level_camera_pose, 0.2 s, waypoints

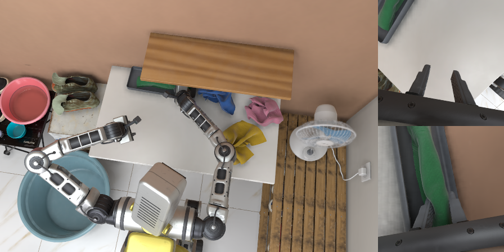R -98 1506 750, -31 56 77, 10 -79 61, 27. L -285 1410 486, 15 92 36, 28 31 -91, 41. Base. Camera 2320, -2 94 33, 100 2 0
R476877437469556577510421561027 L429852371515592536528531409041 B500500500

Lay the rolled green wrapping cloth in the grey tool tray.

R476877437469556577510421561025 L428853371514592536528531409041
